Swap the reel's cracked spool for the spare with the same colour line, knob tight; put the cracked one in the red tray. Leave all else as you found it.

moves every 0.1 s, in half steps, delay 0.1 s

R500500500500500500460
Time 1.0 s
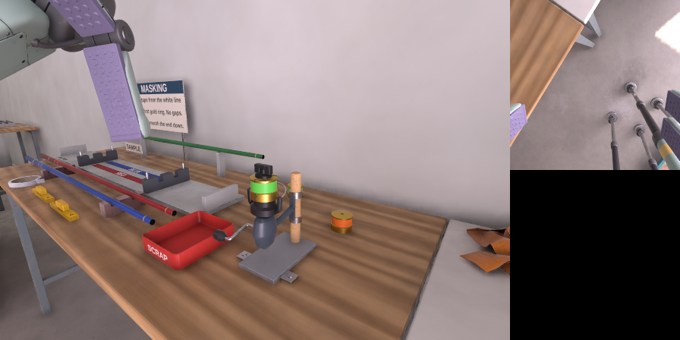C517 R479509278510599509490510401120e439472353

R503500512500502500460
R508498535500504502460
R514496561498508502460
R519494585498514504460e444526535
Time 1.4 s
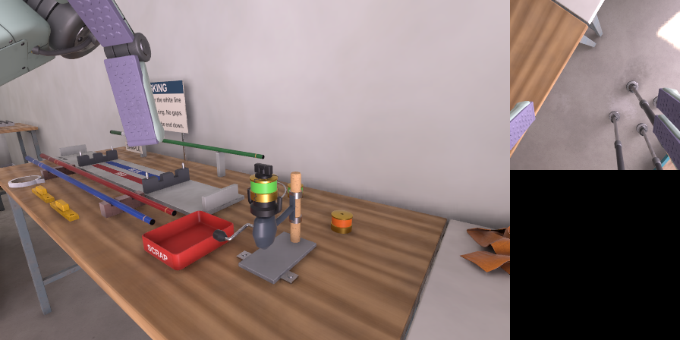C517 R480508283510599508487509401105e437474354

R523494604498518504460e422510529
R523494608500520504460e424504523
R523494606500520504460e437502516
R525494610498522506466e441494508
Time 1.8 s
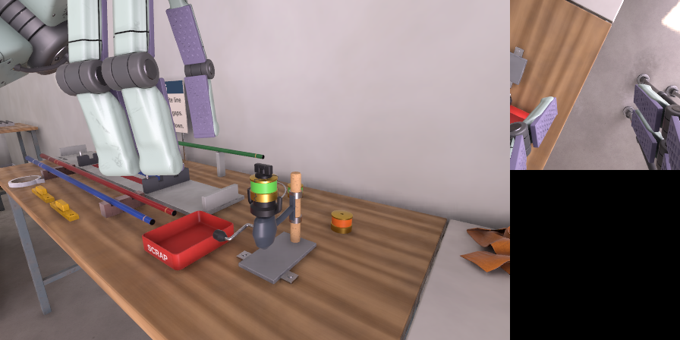C517 R485507305507600505473507404069e423479361

R527492612498524506500e456498505
R527492610500524504500e468492500
R525494610500524504500e480496501
R525492610500524504500e496506504
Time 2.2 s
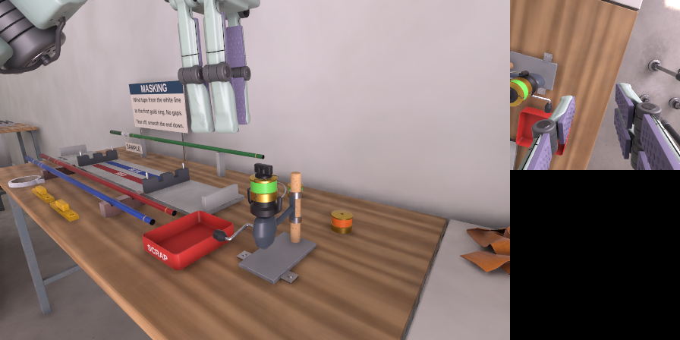C517 R492505332503600501454502411039e412478363

R525494610500524502500e500496498
R527494608502522502500e504484492
R524500600502518502500
R522512590502516502500
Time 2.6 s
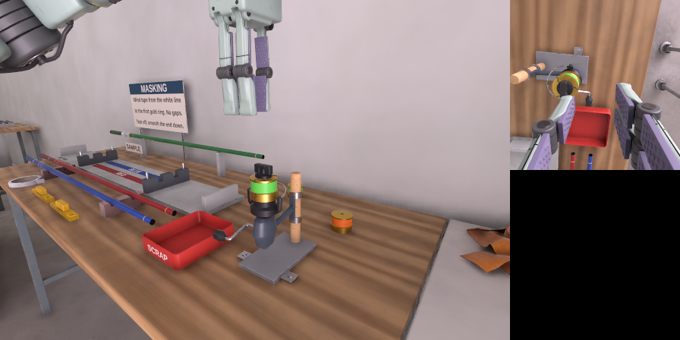C517 R497504353501600500442500419039e413478362

R516530563502512500500
R510540529502508500500
R505532508
R502514500
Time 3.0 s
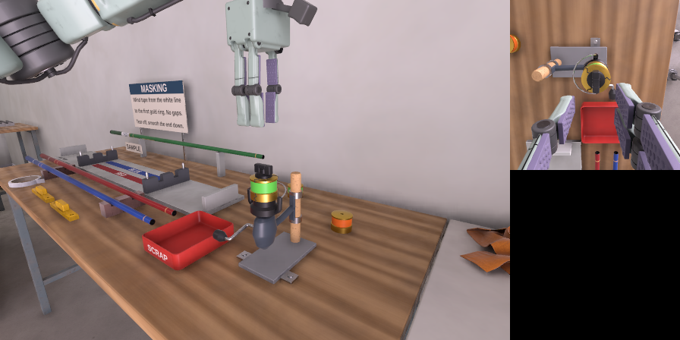C517 R500512364500600499435499424039e416482364

hold
hold
R500504500500500500485
R500520498
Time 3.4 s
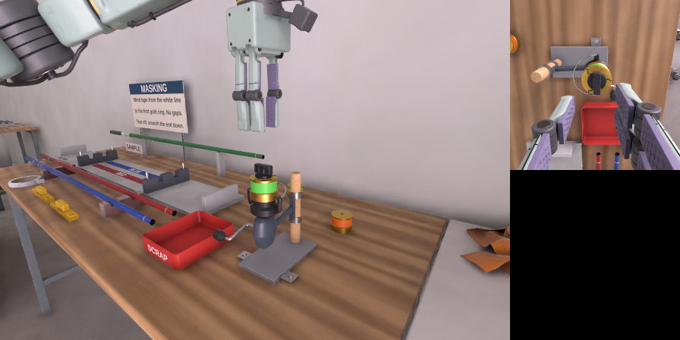C517 R500512364500600500435500424039e415482364

R500540496500502500500e488506503
R500556496e482502503
R500562498e484510505
R500550498
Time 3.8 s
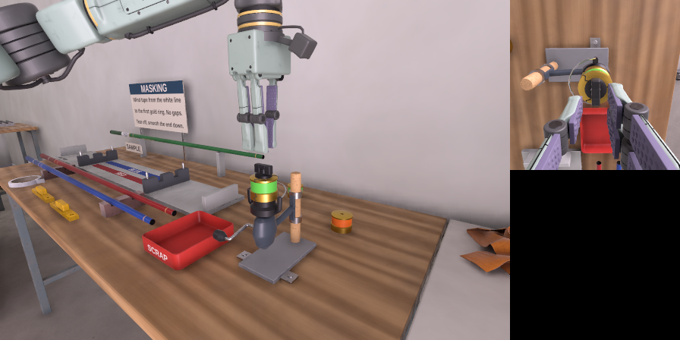C517 R500523363500600500435500424024e413484365

R500534500
R500516500
hold
hold
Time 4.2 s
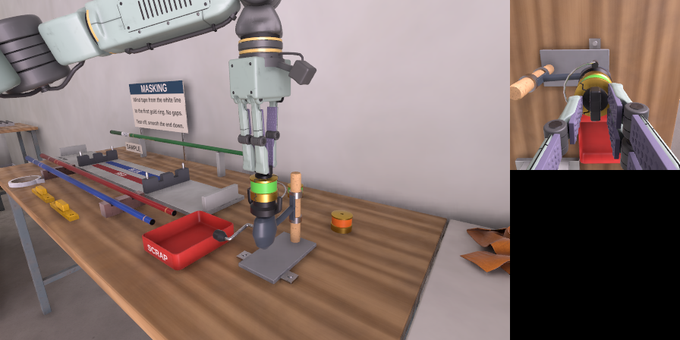C517 R500528363500600500435500424024e412486366

R500498500500496500484
R500498500500490500500
R500500500500476500500
R500500500500458500500
R500500500500428500500
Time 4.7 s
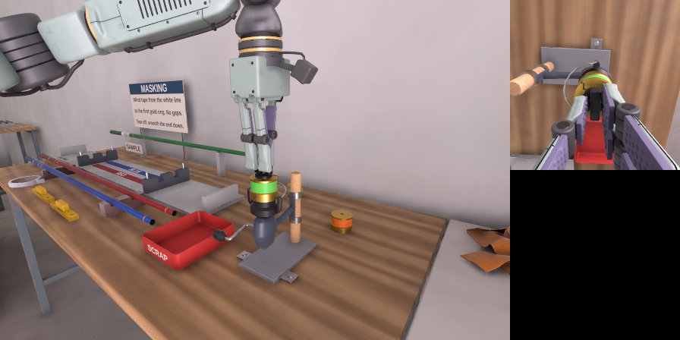C517 R500528363500600500446500416010e412485366

R500500500500402500500
R500500500500394500497
R500500500500390500500
R500500500500390500500e498488496
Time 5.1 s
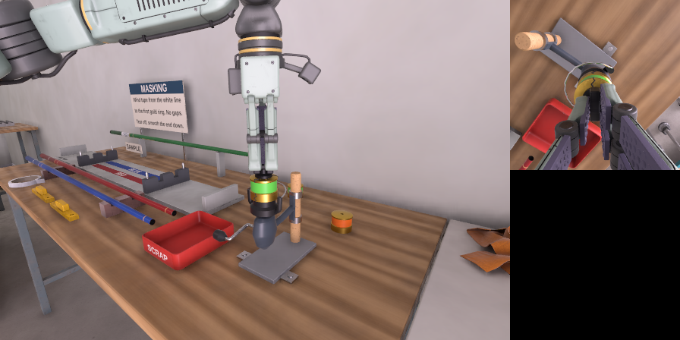C517 R500528363500600500505500400010e411481364

R500500500500392500500e500500500
R500500500500390500500
R500500500500390500500e500500500
R500500500500390500500
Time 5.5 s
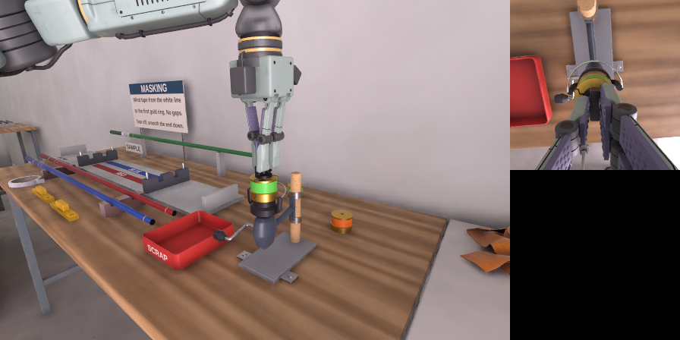C517 R500528363500600500577500437009e410478363

R500500500500392500500e500500500
R500500500500388500500e500506502
R500500500500392500500e500500500
R500500500500392500500e500504502
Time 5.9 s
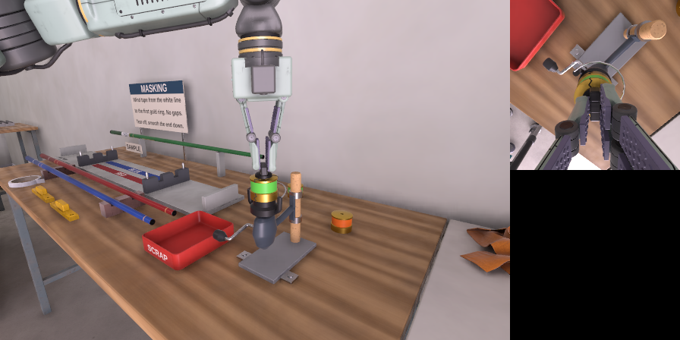C517 R500528363500600500597500526009e410478363

R500500500500390500500
R500500500498390500500
R500500500500396500500
R500500500500434500500
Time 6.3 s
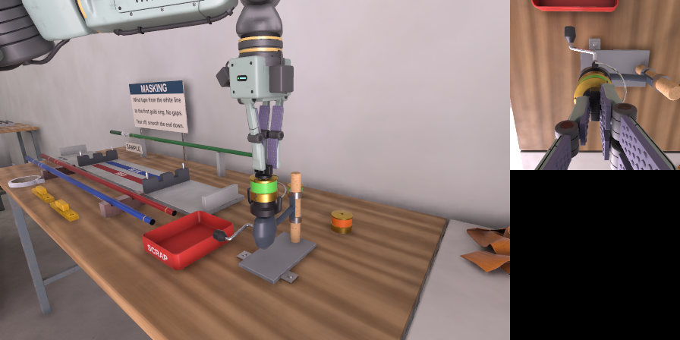C517 R500528363500600500546500589009e410474361

R500500500500478500500
hold
hold
R500500500500506500528
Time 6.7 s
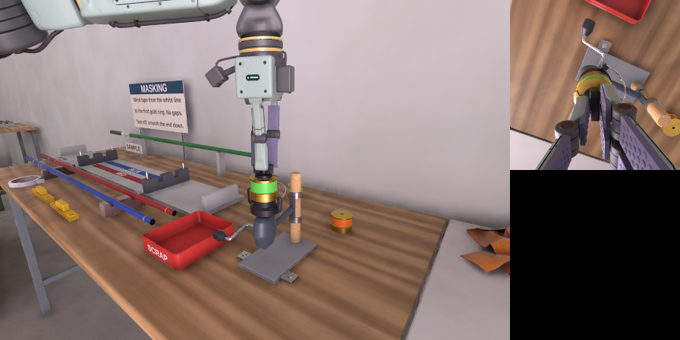C517 R500528363500600500529500596009e410473361

R500500500500516500500
R500500500500536500500e499518508
R500500500500558500500
R500500500500584500500
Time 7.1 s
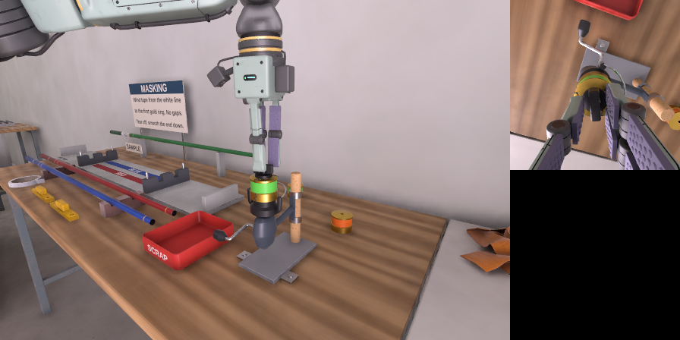C517 R500528363500600500542500591025e410475361

R500500500500602500500
R500500500500610500500
R500500500500612500500
R500500500500612500500
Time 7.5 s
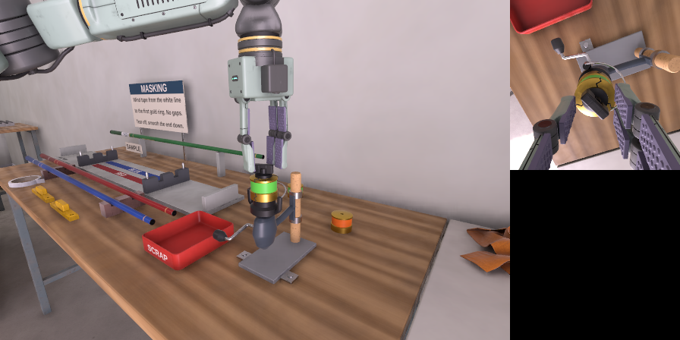C517 R500528363500600500592500540038e411481364

R500500500500614500500
R500500500502614500500e507532510
R500502500502614500500e506520506
R500502500500614500500e500498500
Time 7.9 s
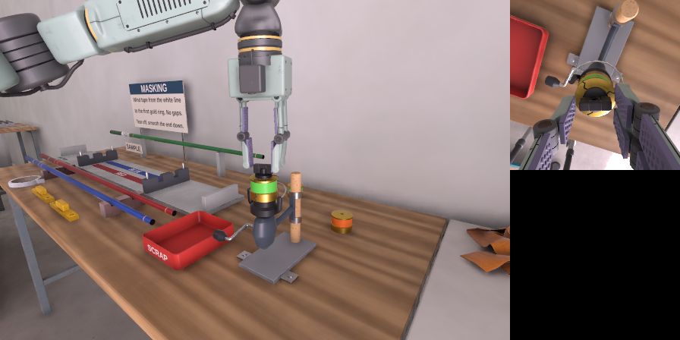C517 R500527363500600500585500447038e412488366

R500500500500612500500
R500498500500612500500e500502500
R500500500500612500500e498494498
R500500500500612500500
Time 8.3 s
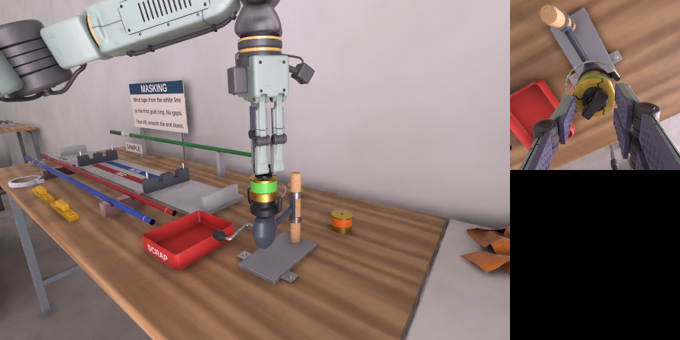C517 R500528363500600500516500401038e412487366

R500500500500614500500e500500500
R500502500500610500500e498492498
R500500500502614500500
R500500500500614500500e502506502
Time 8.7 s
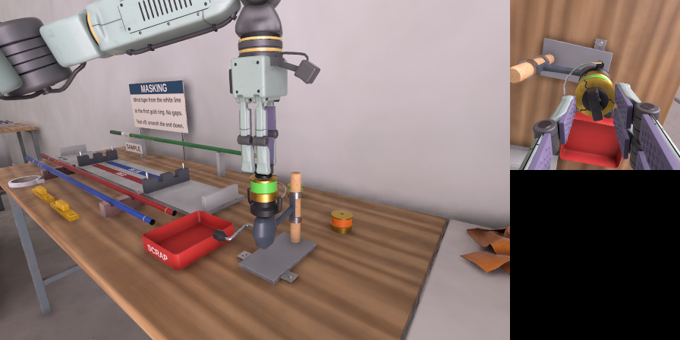C517 R500528363500600500444500417038e412487366

R500500500500612500500e498494498
R500498502500612500500
R500500500500612500500e500502500
R500502500500612500500e498494498
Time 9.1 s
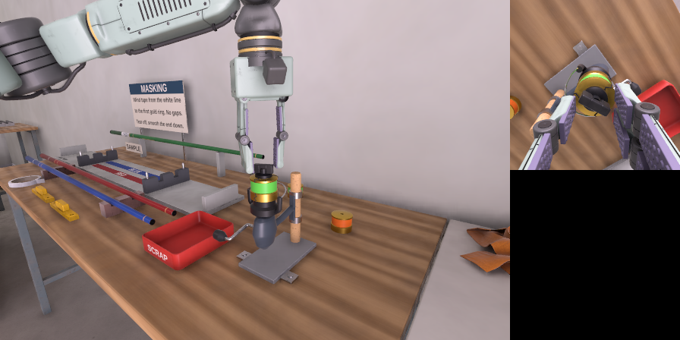C517 R500527363500600500401500489038e412488366

R500500500502614500500
R500500500500616500500e500498500
R500500500500614500500e498496500
R500498500500614500500
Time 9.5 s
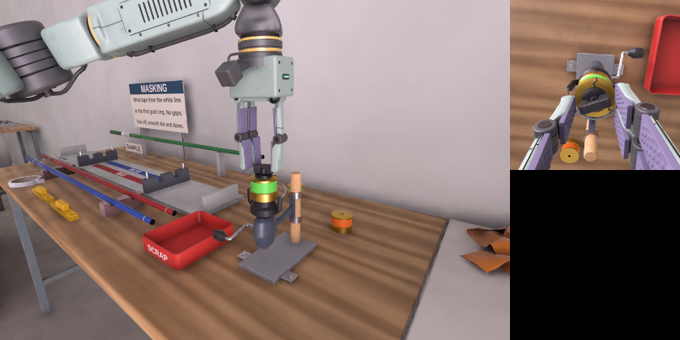C517 R500528363500600500435500576038e412487366

R500500498500604500500
R500502500500562500500
R500500500500522500500
hold
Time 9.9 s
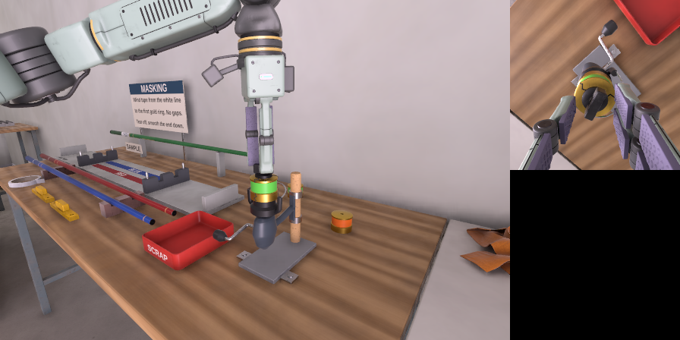C517 R500528363500600500488500599038e413491367

hold
R500500500500496500470
R500500500500492500500
R500500500500486500500
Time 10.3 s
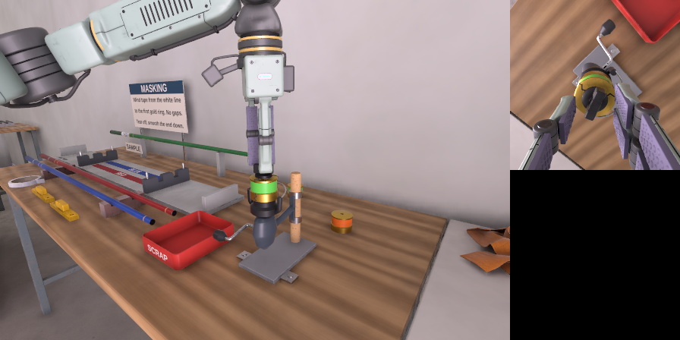C517 R500527363500600500488500599037e413490367

R500500500500476500500
R500500500500456500500
R500500500500436500500
R500500500500414500500
